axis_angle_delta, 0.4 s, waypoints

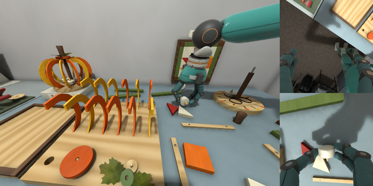R 413 -354 19, 9 -4 -99, -39 -92 0, 31, tips 0 -24 145, 12 24 147, -12 24 146. L 299 371 316, 0 0 -100, 0 -100 0, 126, tips 0 75 145, 12 -74 147, -12 -74 147. Base. Head -25 29. Camera 190 -39 234, 79 -37 -48, -43 -90 0

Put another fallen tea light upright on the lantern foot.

right position: -0.2 -1.9 0.0; rotation: 0.35 0.69 -0.63 18.3; gripper: 1.7; thumb: 0.0 1.1 -0.3; index: 0.0 -0.9 -0.2; middle: 0.0 -0.7 -0.2
left position: 0.0 0.0 0.0
base: 0.0 0.0 0.0
